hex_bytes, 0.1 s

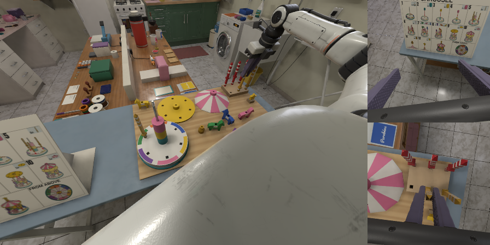R 332 357 617, -7 97 23, 95 0 31, 16. L -433 146 -200, -39 76 51, 80 0 60, 128. Base. Head -37 52. Camera 497, 0 78 62, 100 0 0

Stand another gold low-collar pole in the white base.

800800800800800800FFF800800800800800800000800800800800800
